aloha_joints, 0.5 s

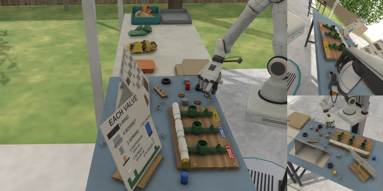R joints 22 9 140 38 61 -157, 390 21 889, 2 6 -100, 26 96 6, 16, tips 24 40 154, 25 93 156, 9 62 105, -14 57 94, -30 55 85. Torso joints 541. Base. Camera 192 1454 1723, 34 -79 -51, -92 -38 -1
[0.391, 0.156, 2.452, 0.670, 1.061, -2.734, 0.11, 0.024, 0.040, 0.154, 0.025, 0.093, 0.156, 0.009, 0.062, 0.105, -0.014, 0.057, 0.094, -0.030, 0.055, 0.085, 0.541, 0.000, 0.000, 0.000]

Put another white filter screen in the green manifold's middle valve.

[0.391, 0.219, 2.454, 0.729, 1.017, -2.792, 0.11, 0.024, 0.040, 0.154, 0.025, 0.093, 0.156, 0.009, 0.062, 0.105, -0.014, 0.057, 0.093, -0.030, 0.056, 0.084, 0.541, 0.000, 0.000, 0.000]
